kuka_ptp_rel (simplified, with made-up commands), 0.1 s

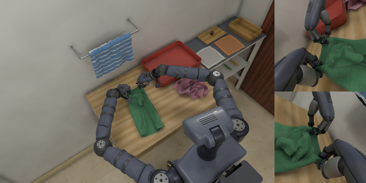R joints 89 31 -88 77 90 -47 -7, 674 -70 881, 13 6 -99, 62 77 13, 0, tips 13 47 120, 20 59 125, 3 60 125, -12 53 122, -27 55 109. L joints 88 28 -87 69 101 -48 -24, 679 54 879, 12 -9 -99, -50 85 -14, 0, tips 12 -47 121, 21 -59 126, 3 -59 125, -12 -52 122, -28 -54 109. Torso joints 558. Base. Camera -118 374 2099, 52 -26 -81, -54 -84 -8

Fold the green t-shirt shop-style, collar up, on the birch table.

R: PTP_REL {A1 2.17, A2 0.97, A3 -1.74, A4 3.12, A5 -1.33, A6 0.65, A7 3.42}
L: PTP_REL {A1 0.95, A2 1.74, A3 -0.11, A4 3.26, A5 -0.98, A6 0.30, A7 1.68}
